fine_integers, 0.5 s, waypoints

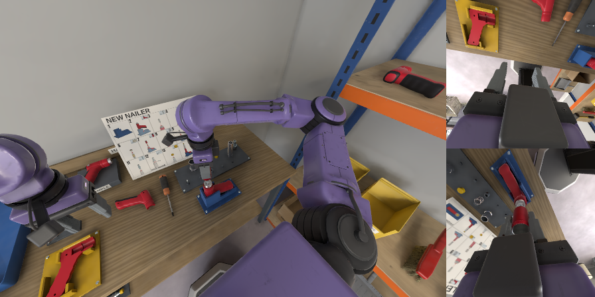R 386 -160 222, -1 0 -100, -90 43 0, 33. L 399 143 252, 2 1 -100, -6 -100 -1, 56. Base. Head -34 46. Camera 117 -45 621, 57 -39 -72, -57 -82 0
38577,-16019,22247,16781,-26486,4,3313,39912,14252,25167,-31300,867,-270,5559,0,0,0,-6006,8034

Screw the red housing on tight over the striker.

38460,-16050,17533,16804,-26498,1,19,39904,14242,25170,-31295,866,-270,5559,-2,0,-1,-5995,8020
